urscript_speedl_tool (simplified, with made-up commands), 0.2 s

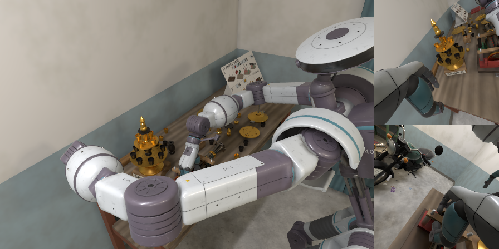R -41 883 868, 3 100 -8, -58 -5 -81, 16, tips 25 33 134, 26 83 135, 9 55 86. L -384 780 798, 0 100 0, 1 0 -100, 43, tips 21 -26 153, 30 -89 155, 5 -90 155. Base. Camera 983, -4 56 83, 100 7 0

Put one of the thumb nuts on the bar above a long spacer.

right: speedl(in_tool([0.007, 0.005, -0.100, 0.00, 0.00, 0.00]), a=5)
right: rq_move(225)
right: set_thumb([0.000, 0.000, 0.000])
right: set_index([0.000, 0.000, 0.000])
right: set_middle([0.000, 0.000, 0.021])
left: speedl(in_tool([0.000, 0.000, 0.000, 0.00, 0.00, 0.00]), a=5)
left: rq_move(162)
left: set_thumb([0.000, 0.000, 0.000])
left: set_index([0.000, 0.000, 0.000])
left: set_middle([0.000, 0.000, 0.000])
set_base([0.000, 0.000, 0.00])
